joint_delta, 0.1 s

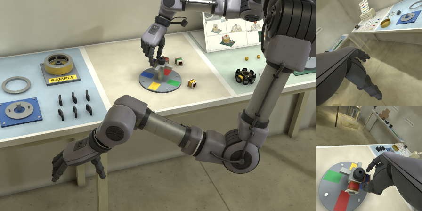R joints -1 36 91 69 -71 -64, 415 -397 95, 0 0 -100, 51 86 0, 21, tips 15 22 124, 23 71 125, 5 44 74, -11 40 66, -27 38 59. L joints 7 14 103 13 -73 3, 518 346 188, 0 0 -100, -100 0 0, 96, tips 15 12 123, 26 -105 124, 5 -106 125, -16 -106 122, -40 -102 103. Torso joints 658. Base. Camera 248 1218 1131, 7 -78 -62, -99 -13 5

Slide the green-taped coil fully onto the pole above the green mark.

R463548557523533570499t500500500i500501500m500500500r500500500l500500500 L499500500499500500500 B500500500
